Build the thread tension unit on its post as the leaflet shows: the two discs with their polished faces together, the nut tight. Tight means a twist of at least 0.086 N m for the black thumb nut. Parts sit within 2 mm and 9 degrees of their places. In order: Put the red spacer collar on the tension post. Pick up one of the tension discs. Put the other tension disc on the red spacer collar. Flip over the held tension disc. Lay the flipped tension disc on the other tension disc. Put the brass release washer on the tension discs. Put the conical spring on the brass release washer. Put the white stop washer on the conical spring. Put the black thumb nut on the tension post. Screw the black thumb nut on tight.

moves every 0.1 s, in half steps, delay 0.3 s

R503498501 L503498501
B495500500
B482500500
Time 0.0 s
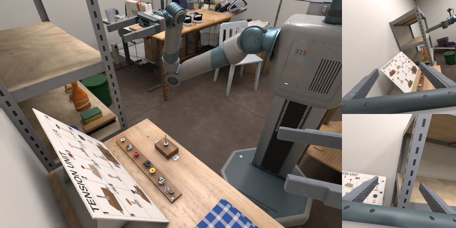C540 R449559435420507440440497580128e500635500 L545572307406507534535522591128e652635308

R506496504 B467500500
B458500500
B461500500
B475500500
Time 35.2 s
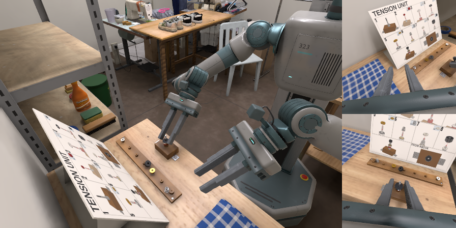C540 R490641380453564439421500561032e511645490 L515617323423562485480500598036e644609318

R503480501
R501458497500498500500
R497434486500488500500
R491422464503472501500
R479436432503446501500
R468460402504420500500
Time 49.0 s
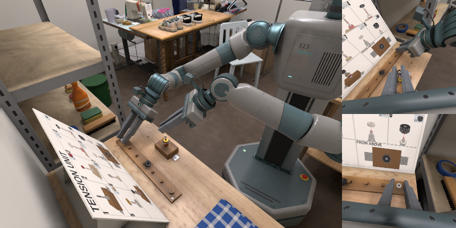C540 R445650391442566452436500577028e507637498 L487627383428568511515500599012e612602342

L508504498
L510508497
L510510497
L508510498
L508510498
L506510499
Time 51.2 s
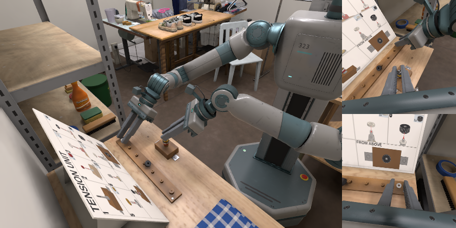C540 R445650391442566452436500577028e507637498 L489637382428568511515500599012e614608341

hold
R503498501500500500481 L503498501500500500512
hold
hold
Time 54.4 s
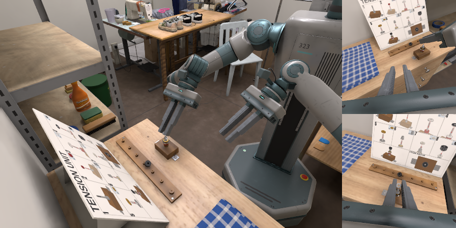C540 R489630379454566441421500561015e505636485 L539621364429564472463500593024e636609322

R505504506
R506506508498498501500
R506508508
R505510506
R504510504500500500500
R504510503
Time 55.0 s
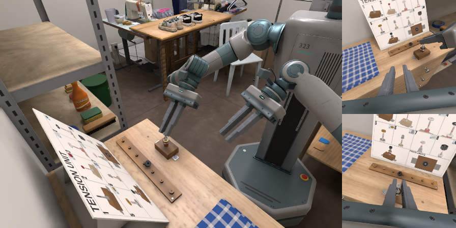C540 R489631380454566440421500561015e505637487 L539621364429564472463500593024e636609322

R503510501
R503510501
R503510501
R503512501
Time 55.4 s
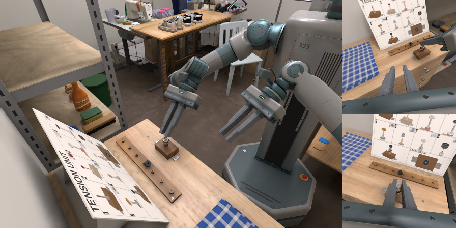C540 R490633380454566440421500561015e506638488 L539621364429564472463500593024e636609322

R503512501
hold
hold
hold
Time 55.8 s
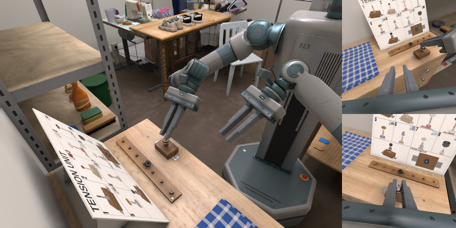C540 R490636380454566440421500561014e507639489 L539621364429564472463500593024e636609322

hold
R503498501500500500519
hold
hold
hold
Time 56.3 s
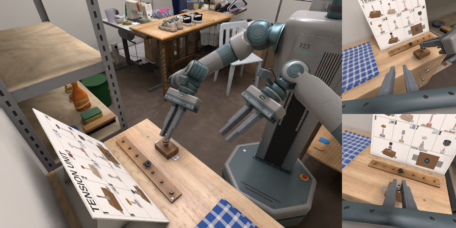C540 R490636380454566440421500561017e507639489 L539621364429564472463500593024e636609322

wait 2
R502494499
R502478499
R503462496503498501500
R501454488515484504500
R501460479530468507500
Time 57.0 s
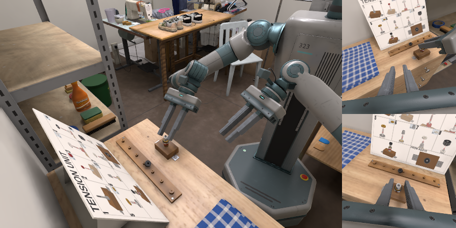C540 R490636380454566440421500561033e507639489 L539621364429564472463500593024e636609322

R499474471551450512500
R497490468564438515500e460420415 L503498501
R496498466573430517500
R495502464576424518500
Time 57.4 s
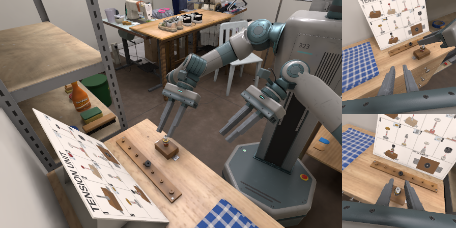C540 R489630378459572443414491550034e502631483 L539621364429564472463500593024e636609322

R495500462576422518500e468386400
R495500462578422517500e468360406
R489498465578424517500e473340411
R486498467576424518500e486334402
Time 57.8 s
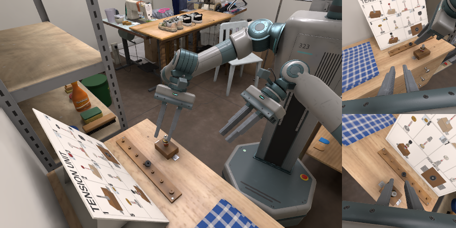C540 R488631372471588462405471507034e496618468 L539621364429564472463500593024e636609322

R484496468576424518500e502336396
R482496469576424518500e517340391 Le502502499
R481494471577424519500e534348385
R478498475574426519500e546360387
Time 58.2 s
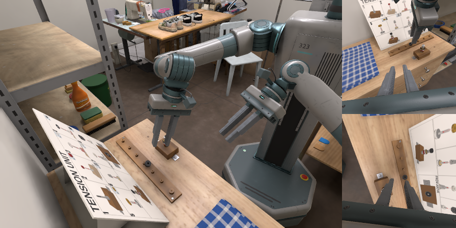C540 R487631367473595485413470462034e493600457 L539621364429564472463500593024e636609322

R474516479564436517500e548410395
R470540481551450512500
R468566494533468508500
R470578502
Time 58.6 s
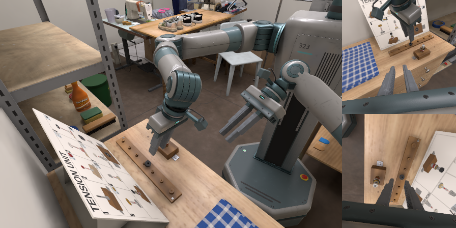C540 R483632361464592514442490419034e498572437 L539621364429564472463500593024e636609322

R473572509506492504500
R479556513
R487534509
hold
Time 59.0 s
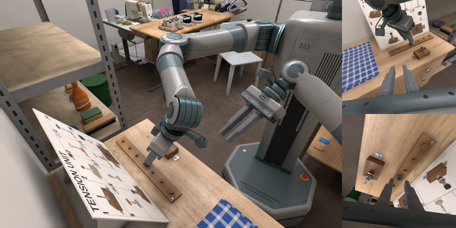C540 R478643361459588522454500411033e501574431 L539621364429564472463500593024e636609322

hold
hold
hold
hold
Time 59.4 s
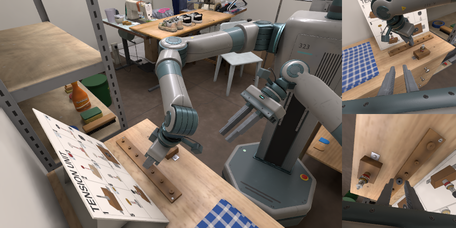C540 R476647362458588522454500411033e500577432 L539621364429564472463500593024e636609322

R495504503
R489512505497500499500
R487520506
R494522505
R499516503
hold
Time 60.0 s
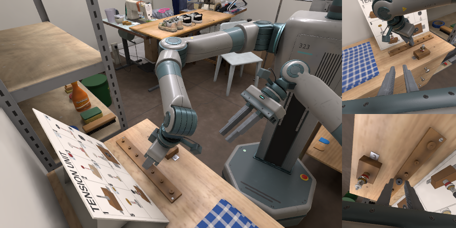C540 R475649362458588521454500411033e500578433 L539621364429564472463500593024e636609322

hold
hold
hold
R503498501500500500478
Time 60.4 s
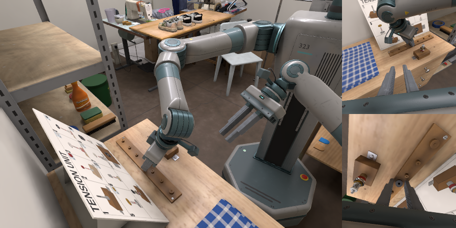C540 R474651362458588521454499411033e500579433 L539621364429564472463500593024e636609322

hold
hold
hold
hold
hold
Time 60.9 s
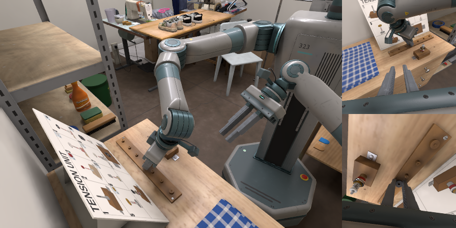C540 R474651362458589521454499411019e500579433 L539621364429564472463500593024e636609322

R503492501
R503482501
R504466504
R506446508
R509420513
R512390519
R517380525501490497500
R526388534502474490500
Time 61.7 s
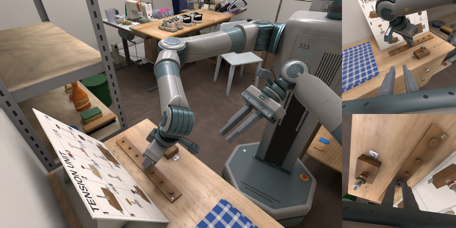C540 R474648363458589521454499411019e499577434 L539621364429564472463500593024e636609322

R530416537504452480500
R532446537505432470500
R533470535506418463500
R536486536507412461500
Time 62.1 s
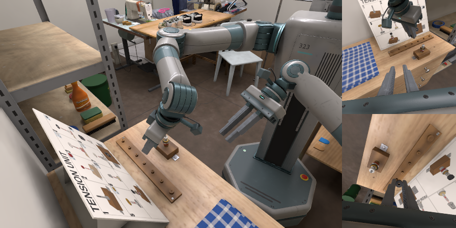C540 R476632366458589519458499409019e498569439 L539621364429564472463500593024e636609322

R539494537506408459500
R540496540508406458500
R540498540506408459500
R539498538506410459500
